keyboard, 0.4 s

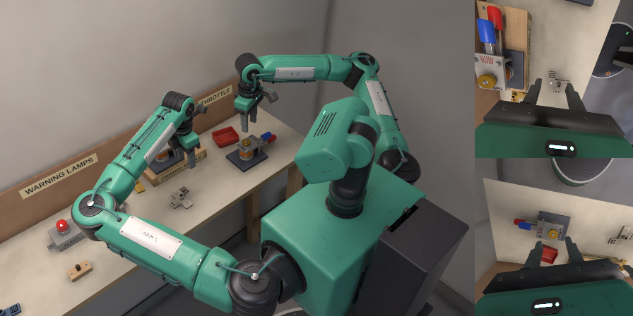R 20 872 1074, 0 100 0, -49 0 -87, 47. L -179 908 947, 1 100 1, 64 0 -77, 50. Base. Camera 1041, -1 69 72, 100 2 0

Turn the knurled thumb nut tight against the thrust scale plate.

R> d15 r63 s17 z63
